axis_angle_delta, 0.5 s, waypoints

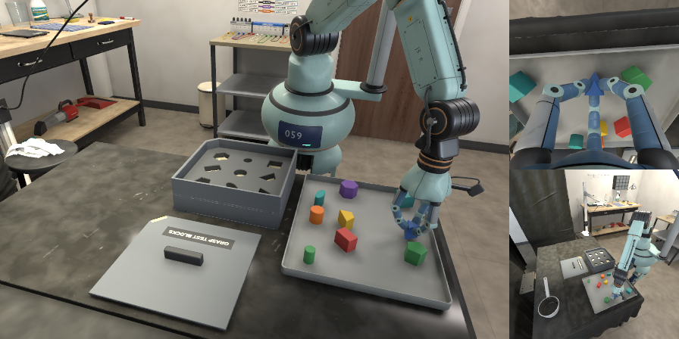R 428 322 802, 0 0 -100, 85 -53 0, 13, tips 0 -14 146, 13 8 146, -12 7 146. Base. Camera 1091 143 1280, -83 -23 -51, -29 96 3

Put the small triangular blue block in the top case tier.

position: 0.4 -6.0 6.3; gripper: 0.0; thumb: 0.0 0.9 -0.5; index: -1.2 -0.7 -0.7; middle: 1.1 -0.7 -0.7
base: -0.1 0.0 0.0
